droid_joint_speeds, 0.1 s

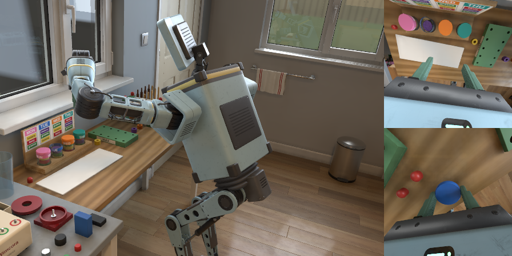R joints 133 58 -117 121 -94 71 -105, 435 -277 28, 0 0 -100, -22 -97 0, 57. L joints 143 62 -90 96 -78 109 -134, 496 387 273, 0 1 -100, 17 -99 -1, 70. Torso joints 339. Base. Camera -788 1291 832, 54 -75 -39, -78 -61 9

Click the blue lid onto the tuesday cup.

[0.31, 0.09, 0.26, 0.08, 0.38, 0.38, -0.08, 0.54, 0.00, 0.00, 0.00, 0.00, 0.00, 0.00, 0.00, 0.36, 0.000, 0.000, 0.000, 0.00]
